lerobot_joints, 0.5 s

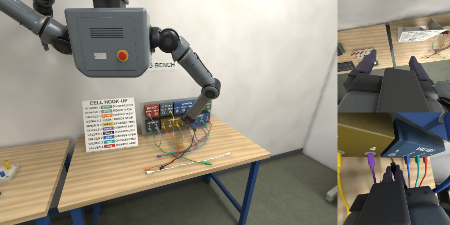R joints 6 48 -65 77 31 -31 21, 442 -425 83, 73 -26 -64, 27 -74 62, 13. L joints 38 137 -12 135 -77 47 123, 242 438 685, 10 -1 -99, 2 -100 2, 94. Torso joints 702. Base. Camera -850 -263 714, 93 2 -38, 2 -100 0
{"right_j1.pos": 6.5, "right_j2.pos": 47.7, "right_j3.pos": -64.6, "right_j4.pos": 76.5, "right_j5.pos": 30.7, "right_j6.pos": -31.2, "right_j7.pos": 21.5, "right_grip.pos": 13, "left_j1.pos": 37.9, "left_j2.pos": 136.9, "left_j3.pos": -11.6, "left_j4.pos": 134.9, "left_j5.pos": -76.7, "left_j6.pos": 47.0, "left_j7.pos": 123.3, "left_grip.pos": 100, "t1.pos": 701.9, "forward.pos": 0.0, "left.pos": 0.0, "turn_left.pos": 0.0}

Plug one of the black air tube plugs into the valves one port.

{"right_j1.pos": 8.3, "right_j2.pos": 46.2, "right_j3.pos": -63.6, "right_j4.pos": 75.3, "right_j5.pos": 28.2, "right_j6.pos": -32.5, "right_j7.pos": 21.3, "right_grip.pos": 0, "left_j1.pos": 37.8, "left_j2.pos": 136.9, "left_j3.pos": -11.5, "left_j4.pos": 134.8, "left_j5.pos": -76.7, "left_j6.pos": 47.0, "left_j7.pos": 123.3, "left_grip.pos": 100, "t1.pos": 701.9, "forward.pos": -0.1, "left.pos": 0.0, "turn_left.pos": 0.0}
